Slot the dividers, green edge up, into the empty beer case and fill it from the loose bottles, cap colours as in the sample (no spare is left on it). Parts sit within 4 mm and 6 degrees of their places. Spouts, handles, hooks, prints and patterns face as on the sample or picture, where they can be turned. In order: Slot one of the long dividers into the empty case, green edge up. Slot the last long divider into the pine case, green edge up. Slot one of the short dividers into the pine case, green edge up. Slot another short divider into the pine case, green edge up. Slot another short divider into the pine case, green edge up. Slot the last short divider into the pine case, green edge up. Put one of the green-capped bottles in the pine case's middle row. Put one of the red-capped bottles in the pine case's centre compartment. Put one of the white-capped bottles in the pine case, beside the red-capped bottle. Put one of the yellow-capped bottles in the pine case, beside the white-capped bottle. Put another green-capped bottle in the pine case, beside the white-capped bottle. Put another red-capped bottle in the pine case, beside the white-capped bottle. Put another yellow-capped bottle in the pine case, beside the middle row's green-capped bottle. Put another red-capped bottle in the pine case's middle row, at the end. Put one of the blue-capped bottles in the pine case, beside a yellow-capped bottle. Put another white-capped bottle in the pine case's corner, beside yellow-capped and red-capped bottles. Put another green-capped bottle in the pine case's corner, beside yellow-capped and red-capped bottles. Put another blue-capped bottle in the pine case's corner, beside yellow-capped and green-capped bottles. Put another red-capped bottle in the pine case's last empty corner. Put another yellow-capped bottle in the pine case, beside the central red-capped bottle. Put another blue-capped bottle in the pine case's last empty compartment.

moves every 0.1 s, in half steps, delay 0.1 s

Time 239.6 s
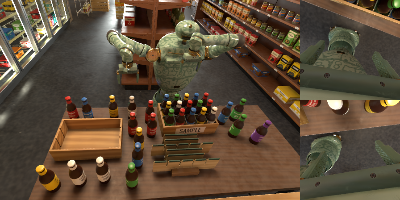C541 R469662476501600500402501481110e437610541 L574647497501600500402501481110e644594512

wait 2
R499500502
R496502502501502496500
R495506503501502493500e488526506
R493510505500502490500e482538506 L500498503
R492512504500502490500e483540505
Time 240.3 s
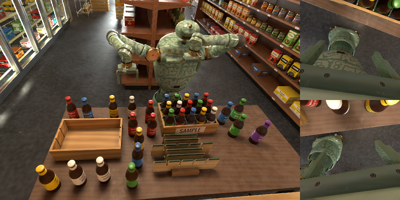C541 R469663476504600500402504482110e435614542 L574647497501600500402501481110e644594512

R496514502500500487500e483546502
R500518500501498486500e482554496
R505520497502496484500e486556489
R512520491502492484500e489558479
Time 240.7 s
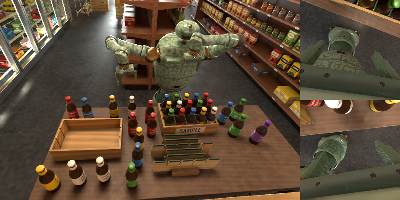C541 R468667476515599501403515482110e432626541 L574647497501600500402501481110e644594512

R518518486501488486500e492556471
R525516484501484488500e496554463
R530512481501482493500e500552452
R535506474499480494500e505538448
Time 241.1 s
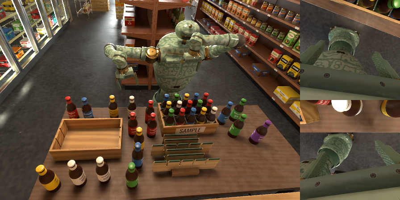C541 R472670473524597504407524474110e431635536 L574647497501600500402501481110e644594512

R538500471498478499500e510526442
R541494471496476502500e514520437
R539486470496476505500e518506441 Le502500501
R535480472495476509500e520492442
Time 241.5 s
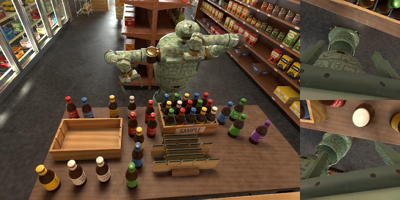C541 R480670467524597507413525458110e433642523 L574647497501600500402501481110e644594512

R531474471493478512500e523480444
R527472473492480514500e520474455
R520472478492482514500e521472460
R516470482493486515500e519472466
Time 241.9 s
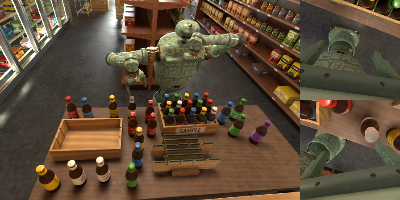C541 R487666461514599506419515443110e438638512 L574646497501600500402501481110e644593512

R512472484493490515500e517470475 Le499500502
R509474489493492512500e515474484
R505480491495494509500e512478491
R504486495498496506500
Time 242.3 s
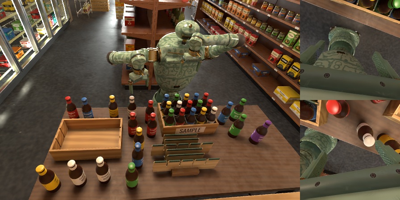C541 R490660457503600502423503436110e442632506 L574647497501600500402501481110e644594512

R501492498498498503500
hold
hold
hold
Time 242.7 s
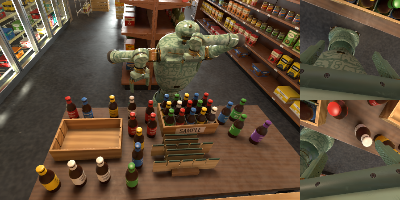C541 R490658456500600500425500434110e443630505 L574647497501600500402501481110e644594512

L500500500
R500500500
Re500496500 L500502500e500500497
R500500500e499490504 Le501496496
R502500501e498484506 Le500490497
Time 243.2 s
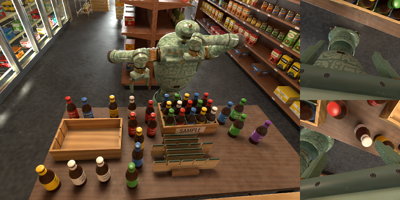C541 R490658456500600500425500434110e443630505 L574647496501600500402501481110e644594512

Re499482507 Le501486498
Re498480509 Le501486498
Re498478509 Le501486498
Re498478509 Le501486498
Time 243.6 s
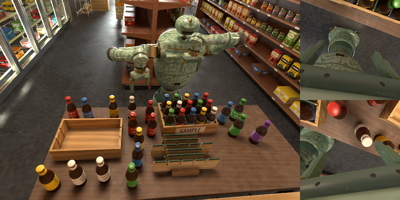C541 R490658456500600500425500434110e442626507 L574647497501600500402501481110e644591511

Re498476509 L499498502e500484497
R499498502e498472509 Le498482499
Re499474507 Le500484500
Re501482506 Le500488500
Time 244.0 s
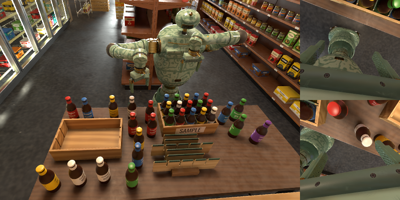C541 R490658456500600500425500434110e442620509 L573647497501600500402501481110e644587511

R502498501e499486504 L500498500e500492500
Re500490503 Le500494500
hold
R499498502
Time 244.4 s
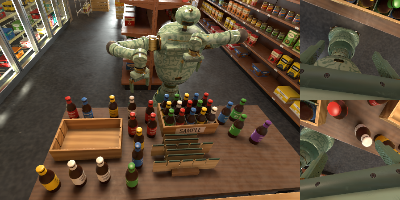C541 R490658456500600500425500434110e442617510 L573647497501600500402501481110e644585511

hold
hold
hold
hold
B501498499
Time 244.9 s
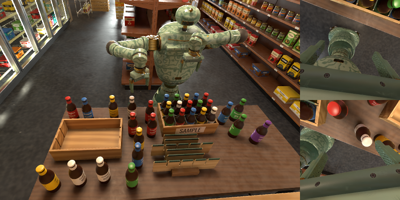C541 R490658456500600500425500434110e442617510 L573647497501600500402501481110e644585511

B504495497
B506492494
B508488492
B510485490
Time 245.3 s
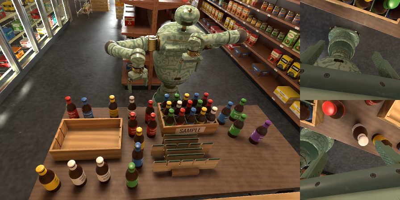C541 R486658455500600500424500435110e440617509 L570647494501600500402501482110e641585508

B513482488
B515479486
B516476484
B518474482
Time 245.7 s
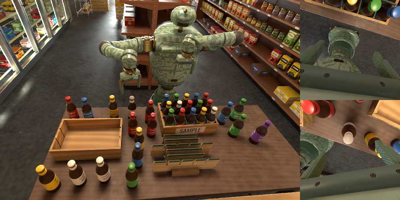C541 R474658450500600500422500438110e430617507 L560647487501600500401501486110e632585499

B520472481
B521469480
B522467478
B524466477
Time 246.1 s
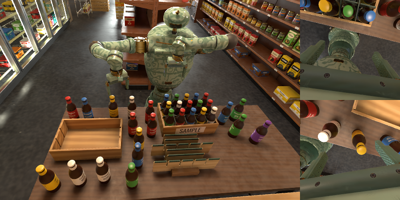C541 R455658445500600500418500443110e415617504 L543647476501600500400501492110e616585484

B525464476
B525463475
B525462475
L500498503 B526461474
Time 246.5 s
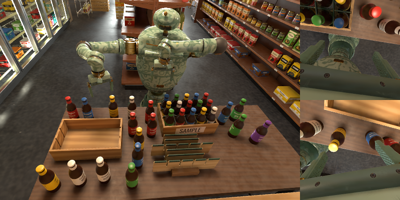C541 R431658440500600500414500449110e396617502 L521647464501600500400501500110e595585467

B527461474
B527462474
B526462475
B525462475
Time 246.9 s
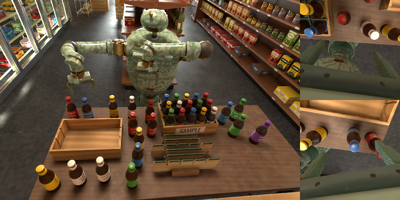C541 R402658436500600500410500457110e371617501 L494647452501600500400501509110e565585447

B525463475
B525464476
B524466477
B522468478
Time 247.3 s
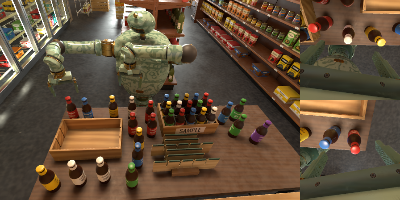C541 R381658435500600500407500463110e356617501 L473647445501600499401501515110e547585436

B520470480
B519472482
B518474483
B516477484
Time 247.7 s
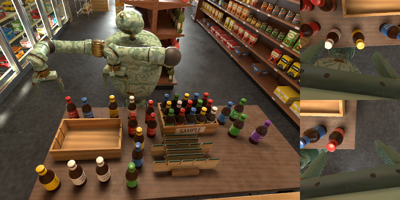C541 R361658435500600500405500469110e340617503 L454647440501600499402501521110e526585426

B514480486
B512483488
B510485491
B508489493
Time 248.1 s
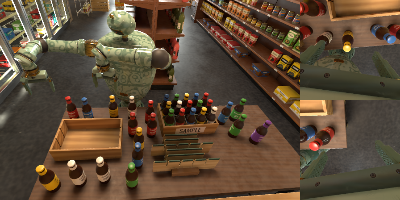C541 R348658436500600500404500473110e329617505 L441647437501600499403501525110e512585420

B506492495
B503496497
hold
hold
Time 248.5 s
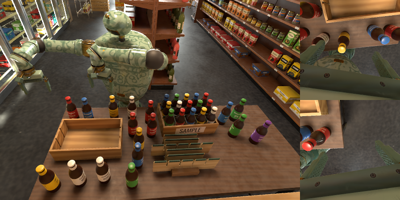C541 R344658436500600500403500474110e324617505 L437647436501600499404501526110e506585418

hold
hold
L522508484500506500460
L547516469500514500460
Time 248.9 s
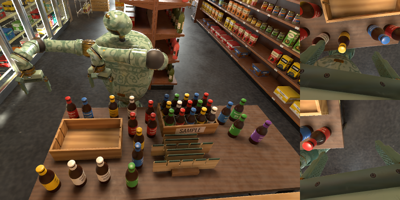C541 R344658436500600500404500474110e324617505 L438647434501600499404501528102e508586417

L571522454500520500460
L584528444500524500460
L588530442500526500460
L590530441498528499487
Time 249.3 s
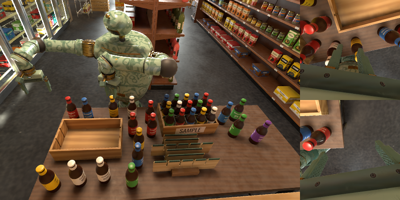C541 R344658436500600500404500474110e324617505 L453652425500600500409500542022e521592413

L590530441498526499500e594556497
L590530441498526499500
L590530441500526500500
L590530441500526500500
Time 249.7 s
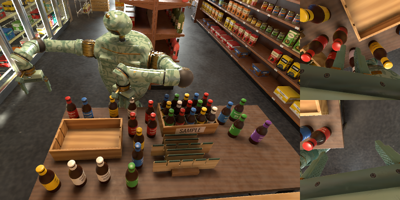C541 R344658436500600500404500474110e324617505 L472659412500600500420500559020e542604413

L590530441498526499500
L590530441498526499500
L590532441498526499500
L590532441498526499500
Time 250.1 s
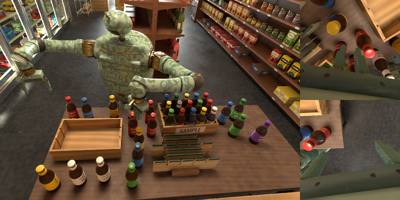C541 R344658436500600500404500474110e324617505 L494667398499600500435499576020e563616421

L590530441498526499500
L588530440498526499500
L588530440498526499500
L588530440498526499500
